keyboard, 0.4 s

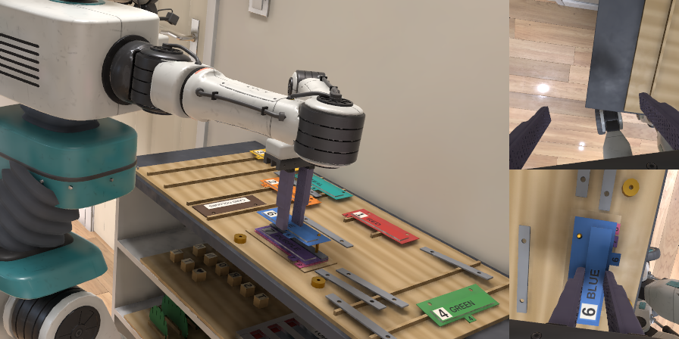R 126 531 1155, 0 100 -1, -81 -1 -59, 27. L -233 446 1586, 0 100 0, 79 0 -61, 128. Base. Camera 1399, 4 35 94, 99 -11 0

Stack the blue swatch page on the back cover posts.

R> f10 x8
